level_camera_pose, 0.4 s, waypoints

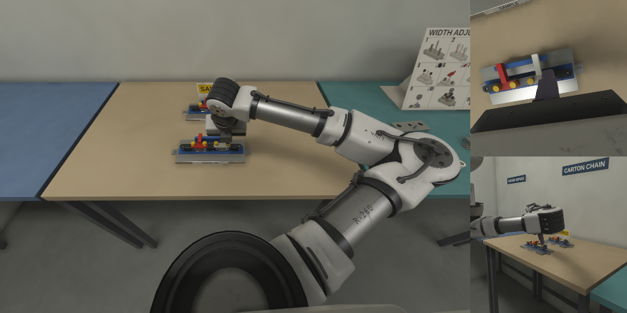R -25 443 429, 0 94 35, 100 0 1, 0. Camera 506, 0 78 63, 100 0 0
R494611357500594535600500501000

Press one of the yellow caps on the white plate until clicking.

R494612357500594535600500501000
